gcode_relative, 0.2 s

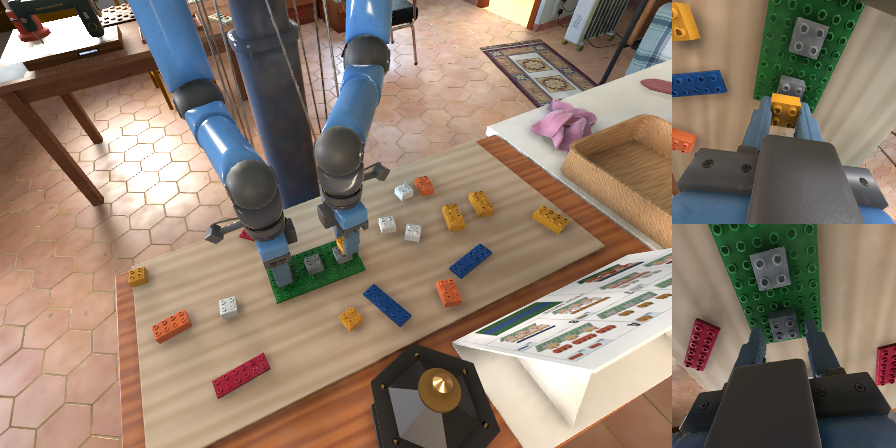R 432 -186 851, 1 0 -100, 100 -6 1, 48. L 446 -45 869, 0 0 -100, -100 -3 0, 30. Base. Camera 857 -210 1432, -62 22 -75, 41 91 -7

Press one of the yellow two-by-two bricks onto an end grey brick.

T1 G91 G1 X-8.9 Y-17.5 Z15.7 A0.2 B0.4 C-5.7 S48.3
T2 G91 G1 X-4.6 Y-7.3 Z-3.8 A0.3 B-0.1 C-3.3 S0.0
